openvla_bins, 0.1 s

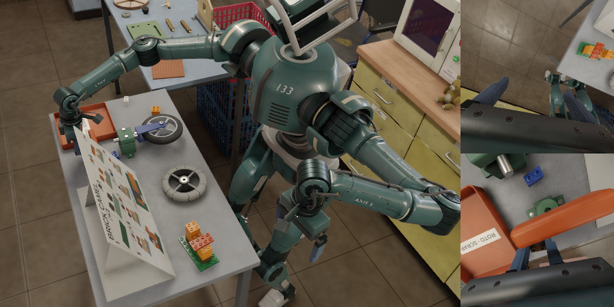R -510 -21 1495, -5 70 72, 23 71 -67, 30. L 152 194 1015, -5 70 71, -57 -60 55, 110. Base. Camera 1129, 5 -70 -71

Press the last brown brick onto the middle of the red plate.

133 119 111 128 131 131 46 128 128 128 128 128 128 255 128 128 128
